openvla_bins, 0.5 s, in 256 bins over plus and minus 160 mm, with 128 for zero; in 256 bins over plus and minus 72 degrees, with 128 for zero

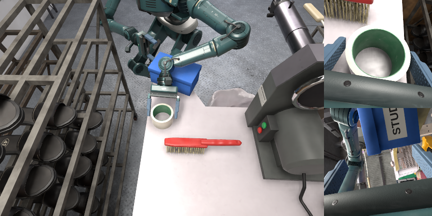R -35 -284 955, 67 61 -43, 4 55 84, 110. L 1 28 793, -9 100 0, -99 -9 11, 104. Camera 730, -4 -54 -84

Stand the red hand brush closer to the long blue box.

128 128 128 128 128 128 255 128 116 126 128 128 128 255
